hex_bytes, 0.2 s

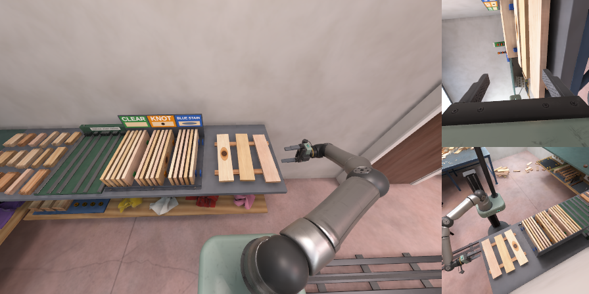R 357 647 520, -99 14 -5, 14 99 0, 96. Base. Camera 739, 0 74 67, 100 0 0

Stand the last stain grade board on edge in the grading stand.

7FD82581C800800800209800800800
